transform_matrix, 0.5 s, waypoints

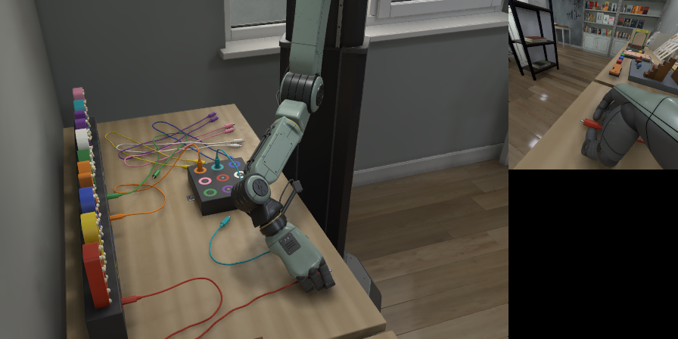R 506 109 -2, -29 35 -89, 77 64 0, 11, tips 23 35 128, 23 77 130, 8 53 89, -13 48 80. Base. Camera 1377 190 840, -81 -22 -53, -26 97 -1
matrix: -0.572 0.768 -0.287 0.506 0.684 0.640 0.350 0.109 0.453 0.004 -0.892 -0.002; gripper: 0.011; thumb: 0.023 0.035 0.128; index: 0.023 0.077 0.130; middle: 0.008 0.053 0.089; ring: -0.013 0.048 0.080
base: 0.000 0.000 0.000

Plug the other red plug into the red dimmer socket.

matrix: -0.572 0.768 -0.288 0.505 0.684 0.640 0.350 0.109 0.453 0.003 -0.892 -0.005; gripper: 0.002; thumb: 0.022 0.040 0.128; index: 0.024 0.069 0.131; ring: -0.013 0.048 0.079
